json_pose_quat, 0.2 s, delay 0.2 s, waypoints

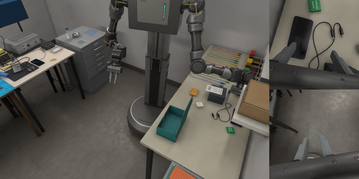R 385 -218 135, 57 0 -82, 0 -100 0, 30. L 274 652 85, 41 -7 -91, -16 -99 0, 93. Base. Camera 1287 326 997, -68 -28 -68, -36 93 -2
{"right": {"position": [0.385, -0.218, 0.135], "rotation": [0.001, 0.954, 0.002, 0.300], "gripper": 0.030}, "left": {"position": [0.274, 0.652, 0.085], "rotation": [0.018, 0.975, -0.076, 0.209], "gripper": 0.093}, "base": [0.000, 0.000, 0.000]}

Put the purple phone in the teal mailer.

{"right": {"position": [0.385, -0.220, 0.133]}, "left": {"position": [0.277, 0.658, 0.080], "rotation": [0.015, 0.975, -0.075, 0.208]}, "base": [0.000, 0.000, -0.001]}
